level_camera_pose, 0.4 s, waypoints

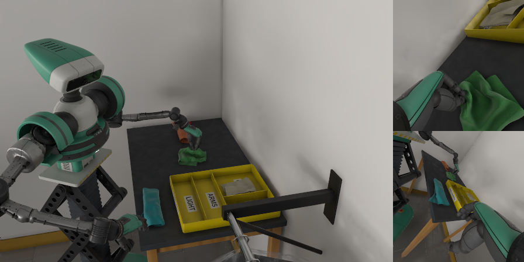R -250 924 976, 11 97 24, 43 -26 86, 68, tips 15 5 125, 21 88 125, 4 89 126, -13 89 122, -27 89 109. L -32 1024 1745, -1 100 1, -100 -1 9, 0, tips 15 -38 125, 24 -50 126, 4 -45 125, -13 -47 122, -27 -49 109. Base. Camera 1069, -1 47 88, 100 3 0
R438731494511597524543474586068t500500500i500500500m500500500r500500500l500500500 L492756686499600501400499509000t500500500i500500500m500500500r500500500l500500500 B500500500

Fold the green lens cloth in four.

Rr500499500l500502500 L493756681499600500401499516000t502479492i497512495m500503498l500499500
